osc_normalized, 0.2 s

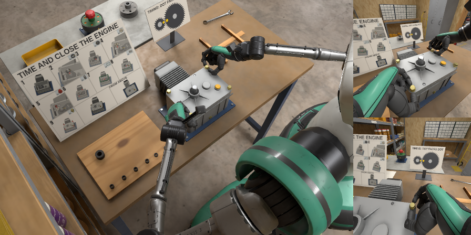R 515 -94 1000, 9 56 -82, 98 -18 -1, 11, tips 18 29 106, 17 66 108, 6 43 74, -10 40 66, -21 39 59. L 389 89 1000, -12 -56 -82, -98 19 1, 11, tips 18 -28 106, 18 -65 108, 6 -44 74, -10 -41 68, -21 -39 60. Base. Camera 5 471 1926, 39 -32 -87, -63 -78 0

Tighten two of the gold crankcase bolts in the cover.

[-0.002, -0.006, 0.000, 0.003, 0.004, 0.386, 0.77, 0.000, 0.000, 0.000, 0.000, 0.000, 0.000, 0.000, 0.000, 0.000, 0.000, 0.000, 0.000, 0.000, 0.000, 0.000, 0.003, -0.007, 0.006, -0.008, -0.012, 0.393, 0.77, 0.000, 0.000, 0.000, 0.000, 0.000, 0.000, 0.000, 0.000, 0.000, 0.000, 0.007, -0.008, 0.000, 0.000, 0.000, 0.000, 0.000, 0.000]
